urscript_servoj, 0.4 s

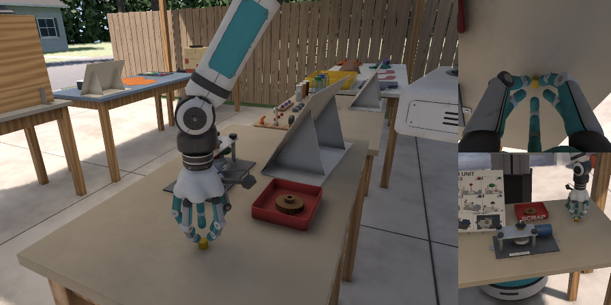R joints -46 55 94 0 31 -22, 452 401 45, 1 0 -100, 38 93 0, 32, tips 0 -24 147, 23 -8 146, 14 20 146, -14 20 146, -23 -8 147. Torso joints 832. Camera 44 775 438, 61 -70 -37, -76 -65 -3
servoj([-0.7967, 0.9546, 1.6325, -0.0066, 0.5488, -0.3822])
rq_move(203)
set_thumb([0.000, -0.024, 0.147])
set_index([0.023, -0.008, 0.146])
set_middle([0.014, 0.020, 0.146])
set_ring([-0.014, 0.020, 0.146])
set_little([-0.023, -0.008, 0.147])
set_torso([0.832])

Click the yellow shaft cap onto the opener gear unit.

servoj([-0.7987, 0.9757, 1.6177, -0.0036, 0.5420, -0.3824])
set_index([0.022, -0.008, 0.147])
set_middle([0.014, 0.019, 0.147])
set_little([-0.023, -0.007, 0.146])
